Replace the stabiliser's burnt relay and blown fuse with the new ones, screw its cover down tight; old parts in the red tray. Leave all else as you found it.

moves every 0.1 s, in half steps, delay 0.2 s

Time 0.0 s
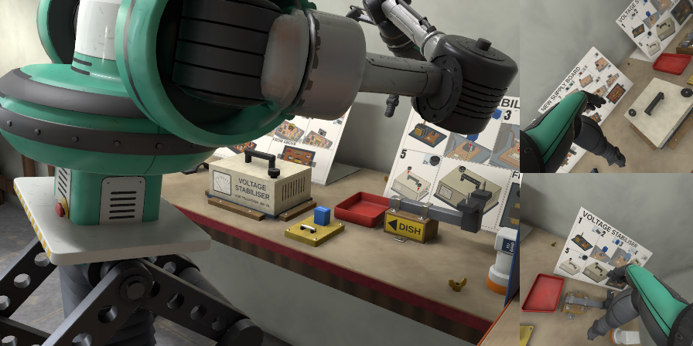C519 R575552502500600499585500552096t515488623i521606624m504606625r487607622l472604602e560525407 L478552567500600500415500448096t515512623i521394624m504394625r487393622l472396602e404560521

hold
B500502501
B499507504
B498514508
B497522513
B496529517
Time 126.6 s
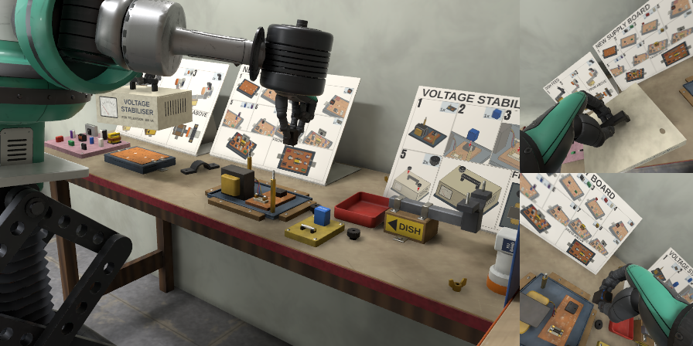C519 R523576546500600501565500576015t513532624i525562625m509564626r490542556l478542551e514523443 L427551592500600500453500411008t515464624i524441625m508441626r491466565l479460553e334516591

R606500476e500490493
R601510477499500498500t508538480m496478489
R594528480
R568556486
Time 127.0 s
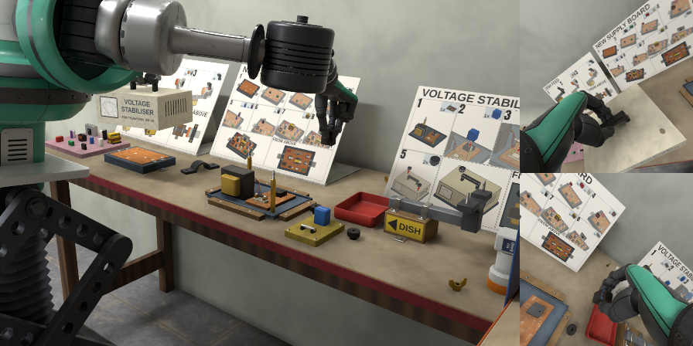C519 R544575542499600500565500576015t513533624i524562625m510564626r490543556l478542551e514521439 L428551592500600500453500411008t515464624i524441625m508441626r491466565l479460553e334516591

R539576492
R512578496
R500560500
R498534501
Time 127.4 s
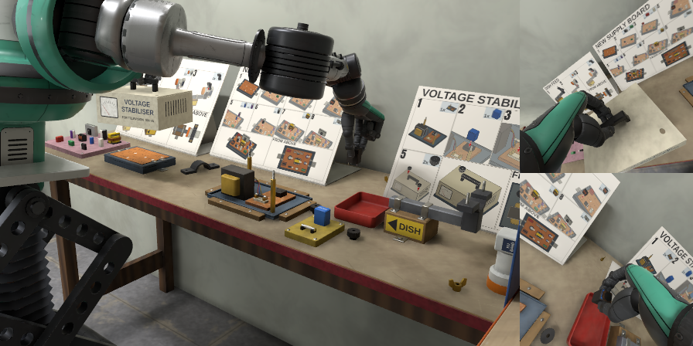C519 R557587539500600500564501576015t514532624i524562625m511563625r490543556l478542551e513524441 L428551592500600500453500411008t515464624i524441625m508441626r491466565l479460553e334516591

R497514500t508539480i497483493m494478488
R499504498
hold
hold
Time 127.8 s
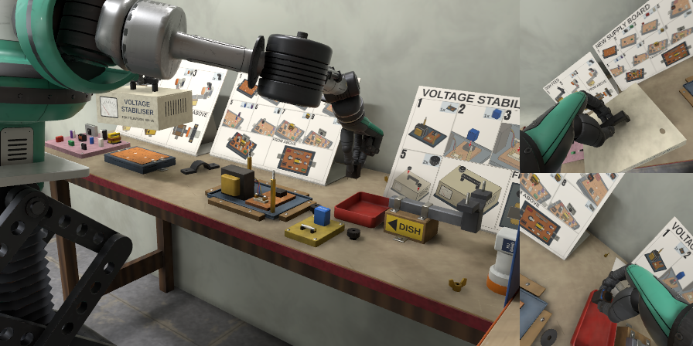C519 R557594539500600500565500576015t515532624i525562625m511563625r490543556l478542551e513527442 L427551592500600500453500411008t515464624i524441625m508441626r491466565l479460553e334516591

hold
R503512493
R505530487
R508550480
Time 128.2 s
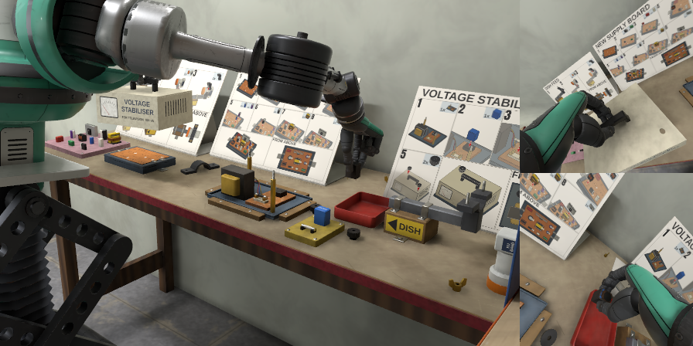C519 R557594539500600500565500576016t517532624i525562625m510562625r490543556l478542551e513527442 L427551592500600500453500411008t515464624i524441625m508441626r491466565l479460553e334516591

R507560483e498512501
R503556488
R502542496
R498538497
